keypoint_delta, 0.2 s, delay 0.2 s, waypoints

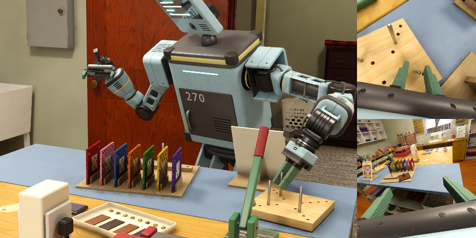R -353 288 2267, 3 17 -99, -100 -1 -3, 110. L 310 481 1434, -54 83 -12, -23 -1 97, 32. Base. Camera 548, 0 20 98, 100 -2 0

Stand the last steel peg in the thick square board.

R500500500 L485434499503501494501500503 B500500500
